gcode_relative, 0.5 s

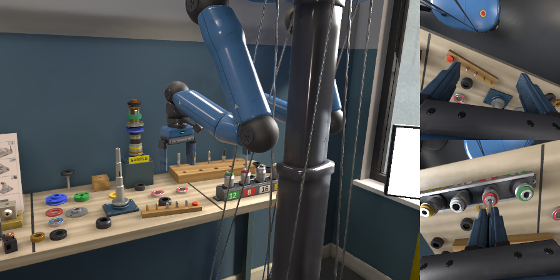R 253 -163 187, 0 -1 -100, 23 97 -1, 7. L 205 222 222, 0 0 -100, 0 100 0, 94. Base. Camera -617 824 548, 72 -65 -24, -67 -75 2

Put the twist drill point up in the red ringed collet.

T1 G91 G1 X-0.6 Y-0.2 Z-7.5 A0.3 B-0.3 C0.0 S0.0
